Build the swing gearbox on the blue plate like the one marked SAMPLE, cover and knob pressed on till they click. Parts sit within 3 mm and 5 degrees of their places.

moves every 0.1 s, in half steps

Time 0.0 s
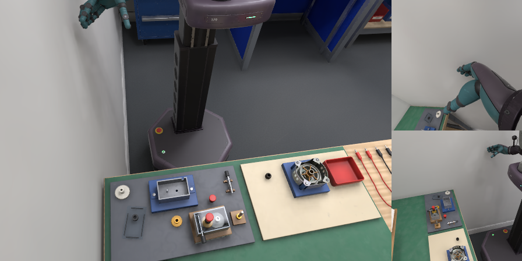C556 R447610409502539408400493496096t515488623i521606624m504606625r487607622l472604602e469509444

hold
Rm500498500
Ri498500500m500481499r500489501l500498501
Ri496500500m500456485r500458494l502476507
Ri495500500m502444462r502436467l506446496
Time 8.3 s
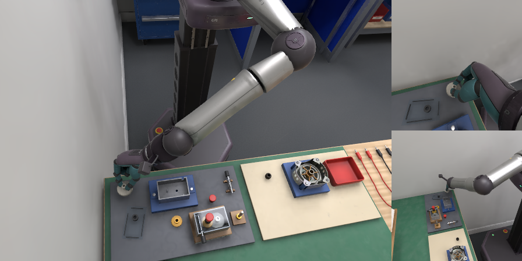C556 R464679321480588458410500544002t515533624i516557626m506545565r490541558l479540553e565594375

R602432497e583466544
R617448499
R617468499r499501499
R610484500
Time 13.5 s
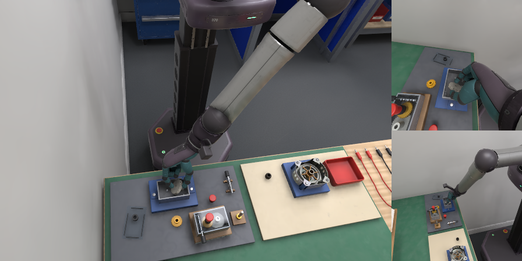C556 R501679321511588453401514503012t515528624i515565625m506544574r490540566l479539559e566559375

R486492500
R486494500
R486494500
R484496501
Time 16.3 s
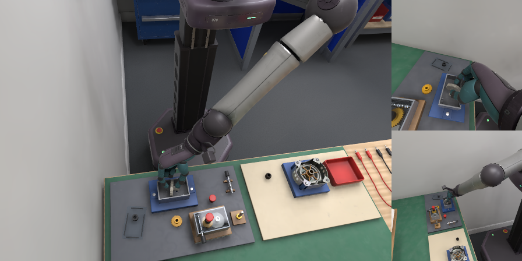C556 R497679321501591458400500498008t515530624i515562625m506544574r490540566l479539559e577572380

Rt500503500i500496500
Ri500496500
Rt500503500i500495500
Rt500503501i501495500
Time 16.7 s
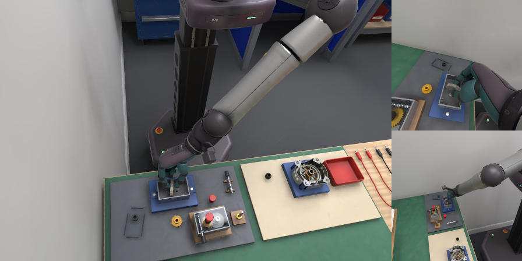C556 R497679321501591458400500498003t515533624i516558626m506544574r490540566l479539559e577572380

Ri501495500
Rt500503500i501495500
Rt500506500
Rt500505498i500496498m500500499
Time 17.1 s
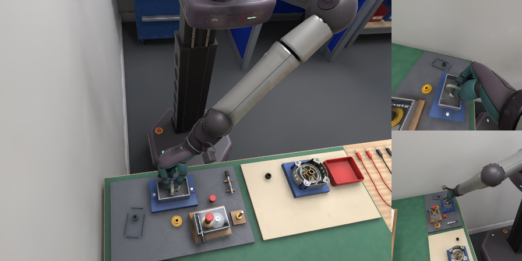C556 R497679321501591458400500498000t515535625i516555626m506544574r490540566l479539559e577572380

Rt501508498i501493497m500500497r500500497l500500498
Rt501507497l501500497
Rt501509498i501491498m500500497
Rt501508498m500500497r500500497l501501497
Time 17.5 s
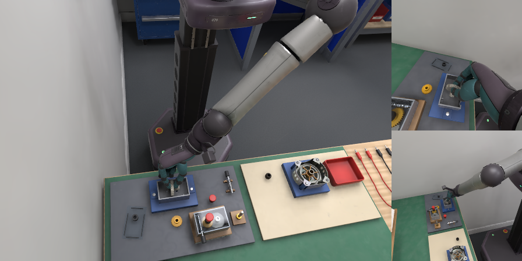C556 R497679321501591458400500498000t515536624i516555626m506544571r490540563l479539557e577572380

Ri501491497m500500497
hold
Rm500500497r500501497l500500498
hold
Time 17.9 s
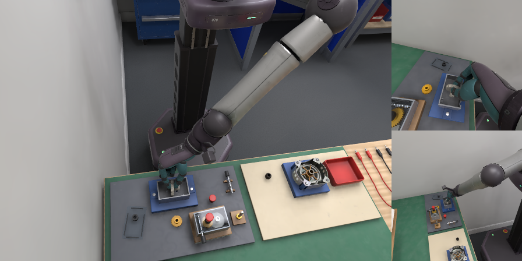C556 R497679321501591458400500498000t515536625i516554626m506544568r490540561l479540555e577572380

hold
R499486501m500500497r500501498l500501499
R499472501
R500458503
R503450506499504496500
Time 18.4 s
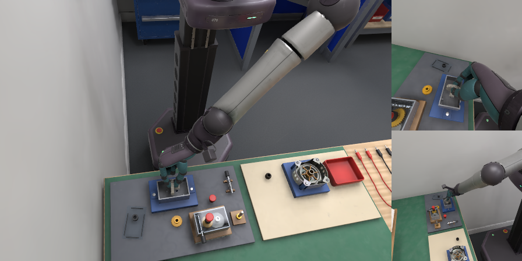C556 R497677321501591458400500498000t515536625i516554626m506544564r490542558l478541553e577569381

R514452511494512486500
R525460517492522475500
R534476523487528465500
R538488527487532462500
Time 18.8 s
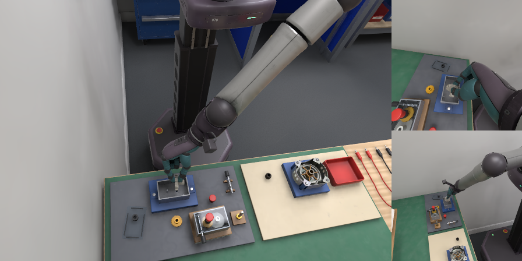C556 R500670323506589454401510507000t515536625i516554626m506544564r490542558l478541553e575558381

R541498527486534460500
R541504527486534460500
R542510525484534459500
R541514527486534460500
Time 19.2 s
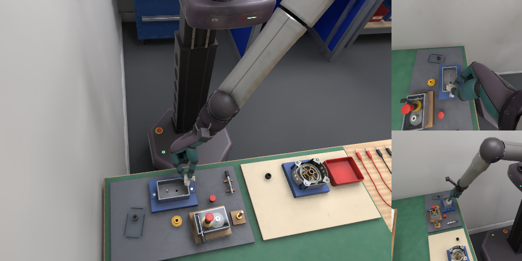C556 R507670327515583446408532523000t515536625i516554626m506544564r490542558l478541553e565546379

R541518527484534459500
R542522528486532460500
R544526527484532459500
R545528525484532459500
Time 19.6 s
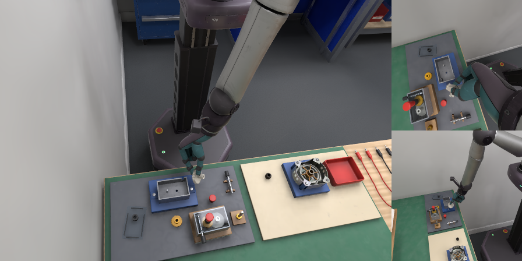C556 R514673330521574436422552535000t515536625i516554626m506544564r490542558l478541553e544537374

R545536525484532459500
R545542523484532462500
R541554521487528465500
R535562518489524472500
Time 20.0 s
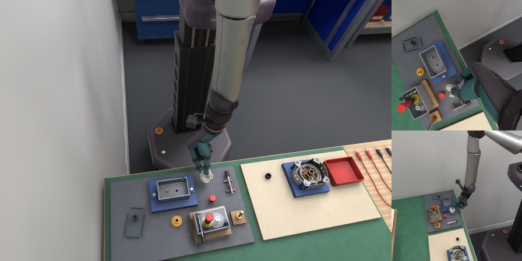C556 R521679334523564427441569542000t515536625i516554626m506544564r490542558l478541553e520541370

R523558514493516479500
R511550508e458558486
R504534504
R503522503
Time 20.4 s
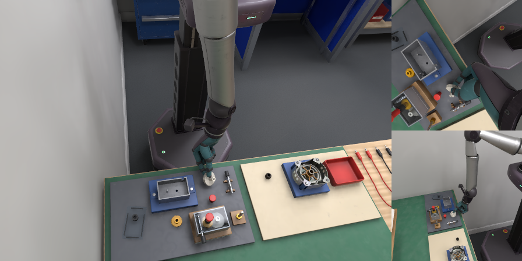C556 R524687335523560423450575544000t515536625i516554626m506544564r490542558l478541553e510551368

R500512503
hold
hold
hold
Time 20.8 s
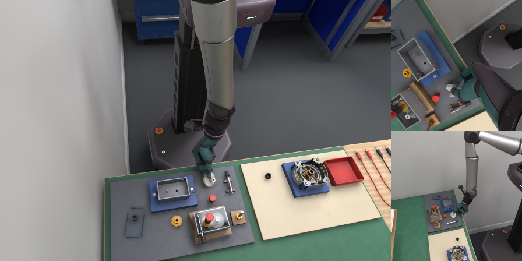C556 R524689335523560423451575544000t515536625i516554626m506544564r490542558l478541553e510552367

hold
Rt501504499i501496499
R497500503t499500500i500499500
R496500504t500498500i500502500
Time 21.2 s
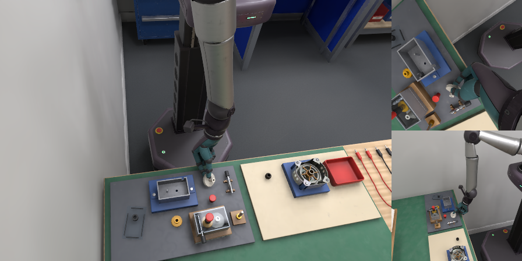C556 R524689335523560423451575544000t515535625i516555626m506544564r490542558l478541553e510552367

R494500506t500496500i499504500
R493500507t500495499i499507499m500500502r500500502l500500502
R492502508r500498503l501498503
R490502507t501500500i500504500m500499507r500499506
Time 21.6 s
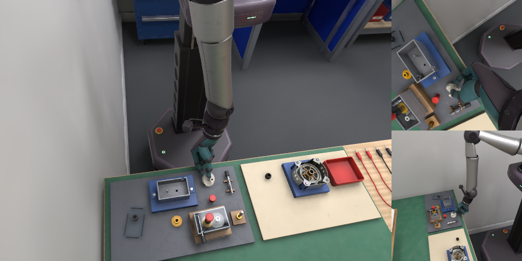C556 R523689336523560423451575544007t514531624i516560625m507544566r490541559l478540554e509553367

R489502508t501502500i500501500m500500505l501498503
R489502508m500500504r500500504
R490500510m500500502l500500502
R492498508m500500502r500500502
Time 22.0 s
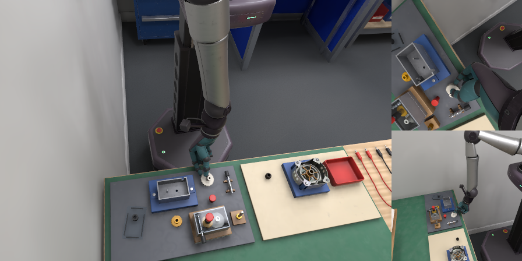C556 R521690337523560423451575544005t515532624i516561625m507544571r490540564l479538557e507553368

R492496508m500500502l500500502
R493494507m500500502
R494494506m500500502l500500501
hold
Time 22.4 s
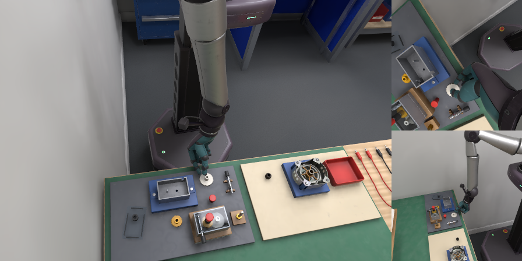C556 R520689338523560423451575544005t515533624i516561625m507543573r490540566l479538559e505553368

R497496503
hold
R499498501
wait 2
R499488501500498503500t500495500i500504500
R501478501500496506500
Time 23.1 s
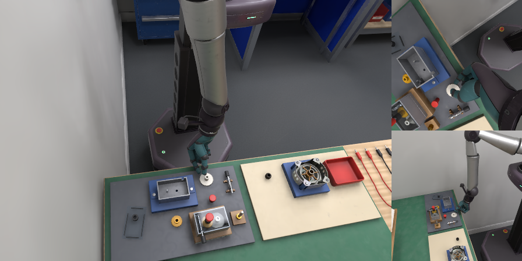C556 R520689338523560423451575544006t515532624i516562625m507544574r490540566l478538559e505552368

R503472500503488514500
R506472497507480524500i499502500
R506478494508472531500
R507480493510470535500
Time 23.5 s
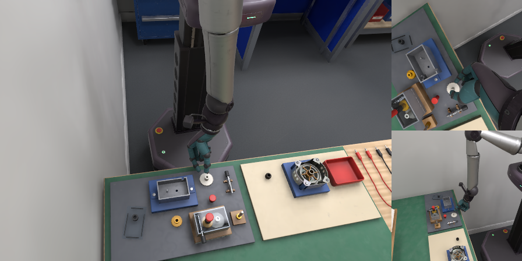C556 R520685337524564427440568541012t515528624i515565625m507544574r490540566l478538559e516547368

R507486493511468537500
R506488492510468538500
R507490490511468540500
R507492490511468540500
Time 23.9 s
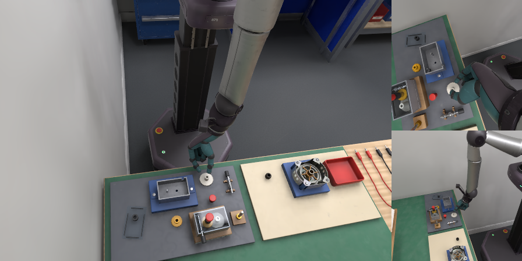C556 R521684337523572434423555533012t515528624i515566625m507544574r490540566l478538559e537545369

R508494492511468540500e651524533
R508494492510468538500e643530538
R508496492510468538500
R508496492510468538500
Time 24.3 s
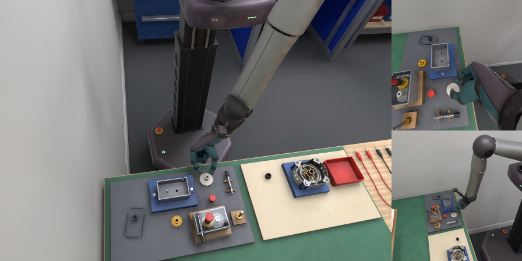C556 R522683335517581443408533520012t515528624i515566625m507544574r490540566l478538559e559549374

R510498493510468538500
R508498494511468537500
R507500493511468537500
R506502494510470535500
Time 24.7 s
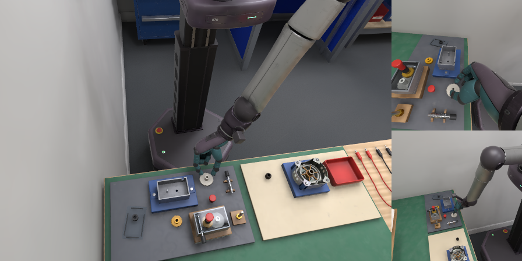C556 R524683334509586450401513504012t515528624i515566625m507544574r490540566l478538559e573555380

R504508496508476528500
R503512497504484518500
R500512500
R499512501501496504500
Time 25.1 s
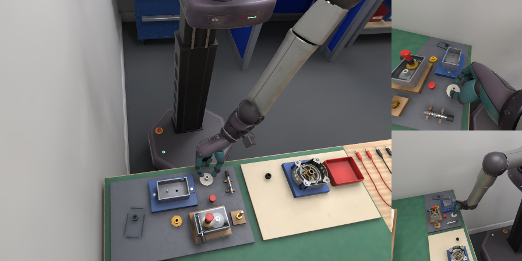C556 R525685333503589454400501494012t515528624i515566625m507544574r490540566l478538559e576559381

hold
hold
hold
hold
R499508501
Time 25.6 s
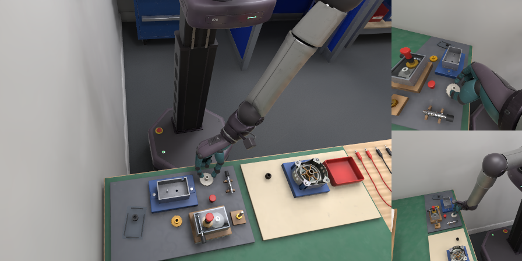C556 R525686333503589455400500493012t515528624i515566625m507544574r490540566l478538559e576560381

R499516501
R499522501
R497522503t500505500i501495500
R497516503
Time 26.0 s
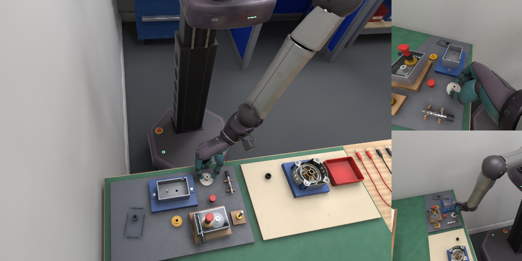C556 R525689333503589455400500493011t515528624i515565625m507544574r490540566l478538559e576562381

hold
Rt500504500i500495500
R497502500t500503500i500496500
Rt499503500i500495500e507506504
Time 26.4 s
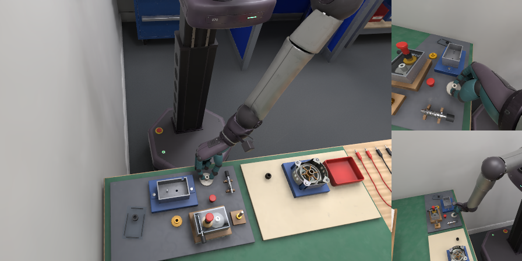C556 R525690333503589455400500493003t515533624i516560626m507544574r490540566l478538559e576564381

Rt500501500i501497499
R499500501t500506498i501493497m500500498r500500498l501501499
Rm500500497r500500497l501501497
Rt501508498i501492498
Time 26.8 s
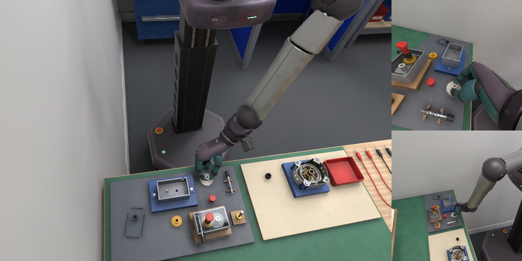C556 R525690333503589455400500493002t515534624i516558625m507544573r490540564l479539558e577564381

Rm500500497r500500497
Rm500500497r500500497l500500498
Rm500500497l500500498
R499498501m500500497r500500497l500500498
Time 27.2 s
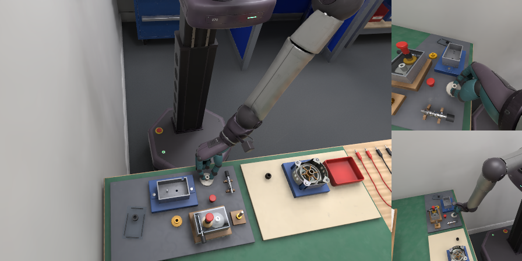C556 R525690333503589455400500493002t515534624i516558626m507544569r490540561l479540555e577564381

R499486501
R497470500m500500497r500501498l500501498
R487444496500506500500
R473424490500512500500t501506498i501495498l500501499
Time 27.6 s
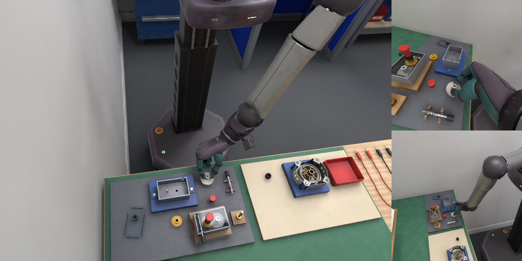C556 R525687333503589455400500493002t515534624i516558626m507544566r490541559l478540553e577561382

R449412480500524500500t501505499i501496499m499500500l500500501
R428412470500534500500m500500501r500500501
R409426463500544500500m500500502
R400442459500548500500r500500502l501500501
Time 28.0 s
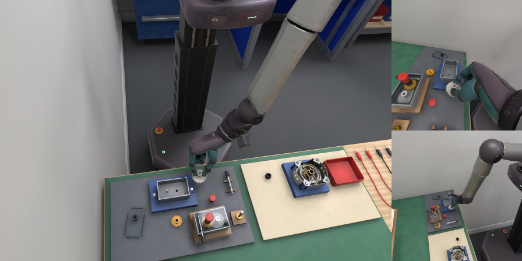C556 R517675330497589454400500505002t515534624i516559626m506544566r490541559l478540554e565547378

R397464456500550500500
R398484458501550499500
R412506463501544499500
R429522472500536500500
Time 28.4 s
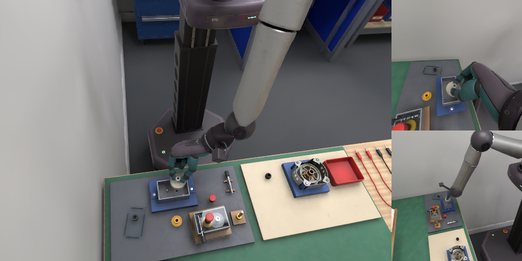C556 R501669323485589457405500531002t515534624i516559626m507544567r490541560l479540554e546545371

R453530482500522500500
R475530492
R489524497
R494516500499502499500
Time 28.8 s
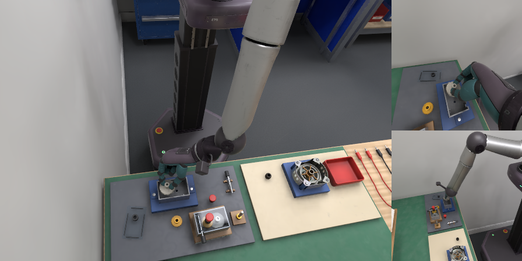C556 R494674320480589459410500543002t515534624i516559626m507544567r490541560l479540554e541550368

hold
hold
hold
hold
R500502503
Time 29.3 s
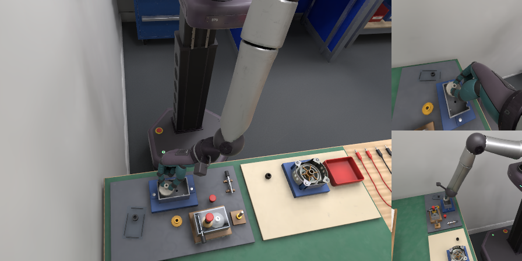C556 R494675320481589459410500544002t515534624i516559626m507544567r490541560l479540554e540551368

R500506503
R500510503
R499512501e508516497
R499512501
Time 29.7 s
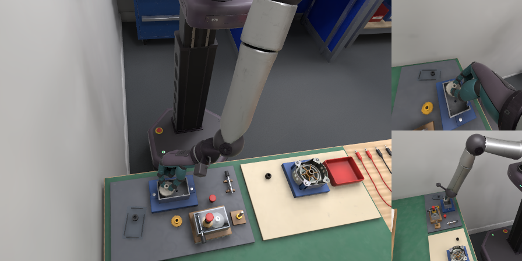C556 R494677320481589459410500544002t515534624i516559626m507544567r490541560l479540554e540552367

R500510503
R500508503
R500508503
R499508501t502504498i500495498m500500501
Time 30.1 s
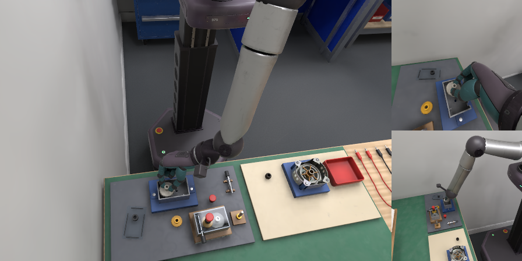C556 R494679320481589459410500544002t515534624i516559626m507544567r490541560l479540554e542554367

R499508501
R499508501
R499510501
R499512501
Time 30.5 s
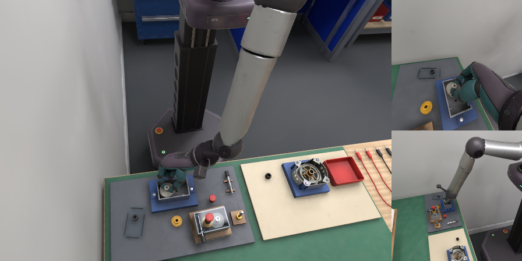C556 R494680320481589459410500544002t516534624i516558625m507544568r490541560l479540554e541556367

R499514501
R500514503
R500512503
R500510503
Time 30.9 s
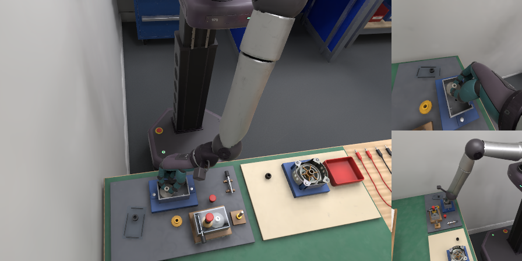C556 R494682320481589459410500544002t516534624i516558625m507544568r490541560l479540554e541558366

hold
hold
hold
hold
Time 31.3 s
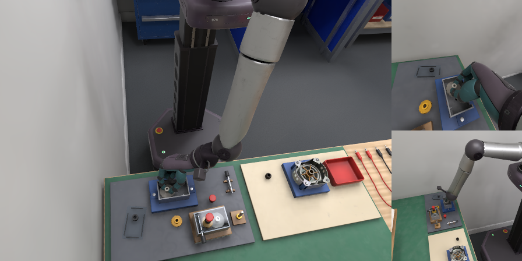C556 R494683320481589459410500544002t516534624i516558625m507544568r490541560l479540554e542558366

Rt500502500i500498500
R499498501t500501500i500500501
Rt500498500i500502500
Rt500498499i500502499
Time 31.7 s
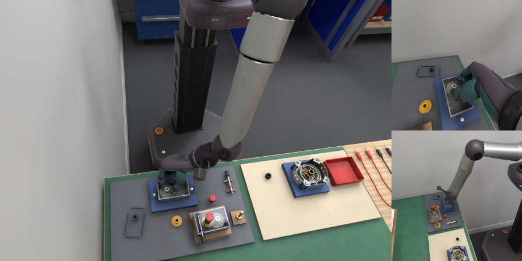C556 R494683320481589459410500544004t516532624i516559626m507544568r490541560l479540554e542558366

R499498501t500498500
hold
Rt500500501i500503500m500500502r500500502l500500502
hold
R499496501t499500500i499502500r499500503
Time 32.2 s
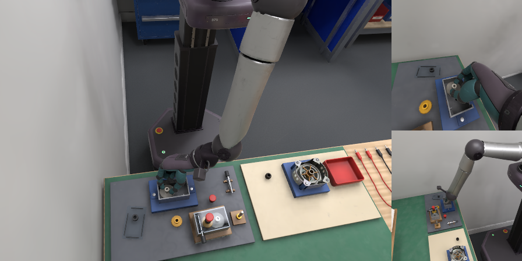C556 R494683320481589459410500544007t516531624i516562625m507544570r490541562l479540556e541558366

R499486501m499500502l500500502
R501476501r500500502
R508466500500498500500m500500502r500500502l500500502
R521462496500494500500m500500502
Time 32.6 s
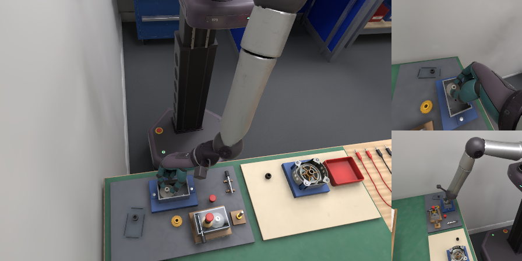C556 R494680320481589459410500543008t515531624i515563625m506544572r490541564l479540558e541556367

R547462487499486501500m500500502l500499501
R572466479499480501500r500499501
R599470472499472501500m500500501
R616476466499468501500l501499501e558486521
